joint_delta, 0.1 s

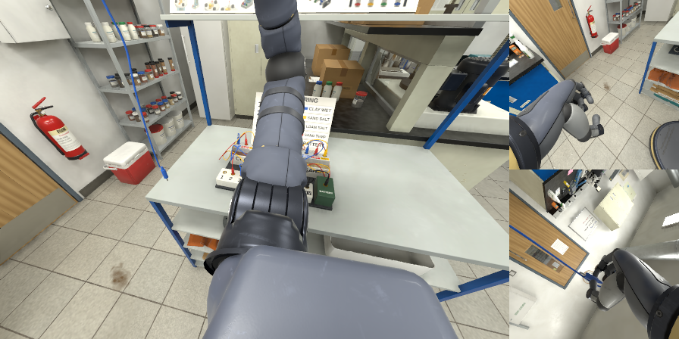R joints 3 108 72 98 97 -67 -69, 372 -415 757, 89 -45 8, 45 89 0, 0, tips 18 35 106, 19 55 108, 7 45 63, -10 43 56, -22 41 51. L joints 94 76 -83 102 114 -64 0, 500 298 244, -17 -30 -94, -86 51 0, 14, tips 17 -27 107, 17 -68 108, 6 -43 74, -10 -41 66, -21 -39 60. Torso joints 717. Base. Head -80 42. Camera 65 -82 575, 13 -73 -67, -99 -17 0

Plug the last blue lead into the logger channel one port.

R501500500500500499500500t501516492i504483487m500500500r500500500l501500500 L500501500501500500500500t500500500m500500500l501500500
